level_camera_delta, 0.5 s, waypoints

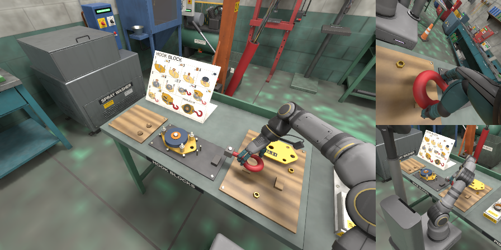R 244 521 347, 7 100 1, -96 7 -27, 65, tips 12 2 105, 17 81 106, 3 79 105. Base. Camera 589, 0 70 72, 100 0 0

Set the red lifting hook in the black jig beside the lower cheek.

R381496557501499501485t502538494i499475500m500487499 B500500500
